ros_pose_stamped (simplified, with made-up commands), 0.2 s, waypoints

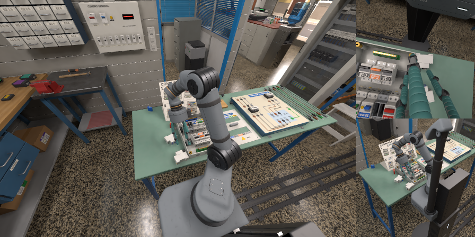R 379 -10 116, -48 -8 -87, -72 60 35, 69. Base. Camera 16 145 735, 65 -21 -73, -30 -95 0
pose: {position: {x: 0.3792, y: -0.0097, z: 0.1159}, orientation: {x: 0.441, y: -0.861, z: -0.078, w: 0.241}}
gripper: {position: 0.0688}
base: {forward: 0.0000, left: 0.0000, turn_left: 0.000}

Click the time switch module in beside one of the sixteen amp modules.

pose: {position: {x: 0.3744, y: 0.0194, z: 0.1052}, orientation: {x: 0.354, y: -0.888, z: -0.074, w: 0.283}}
